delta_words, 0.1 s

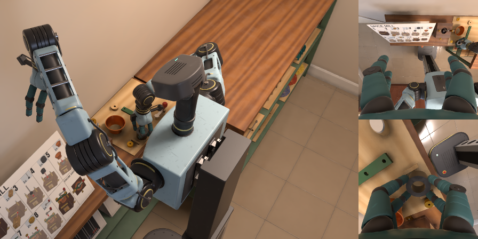R -16 1531 1241, 0 100 0, 48 0 -88, 35, tips 19 -25 131, 19 26 131, -19 23 130, -19 -23 131. L -273 989 892, 0 100 0, 51 0 86, 112, tips 19 66 131, 19 -66 131, -19 -66 131, -19 66 131. Base. Camera 1572, 7 76 65, 100 -9 0

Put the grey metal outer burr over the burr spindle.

R right 0 close 17t499513496i500480493m500484495r500517494 L right 0 tipaway 0
